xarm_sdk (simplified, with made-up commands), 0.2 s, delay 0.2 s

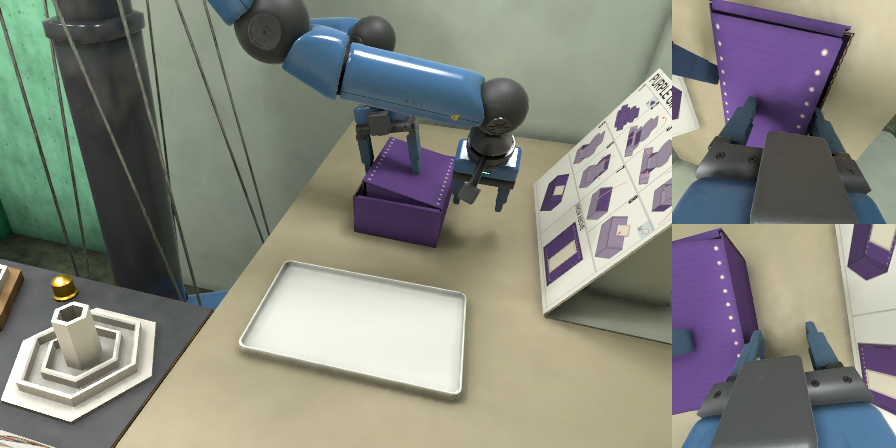R 601 -17 68, 3 47 -88, 100 -5 0, 60. L 443 11 88, 25 -1 -97, -97 5 -25, 76. Base. Camera 546 -811 483, -20 82 -54, 96 26 4
right.set_servo_cartesian([600.7, -16.7, 67.7, 179.7, -28.2, 87.0])
right.set_gripper_position(540)
left.set_servo_cartesian([443.4, 11.0, 87.6, -165.5, 0.0, -93.1])
left.set_gripper_position(687)
base.move(0.0, 0.0, 0.0)

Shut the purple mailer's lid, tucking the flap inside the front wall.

right.set_servo_cartesian([602.0, -17.3, 67.0, 179.9, -28.2, 87.0])
left.set_servo_cartesian([443.9, 11.8, 90.7, -166.9, -0.1, -93.3])
left.set_gripper_position(719)
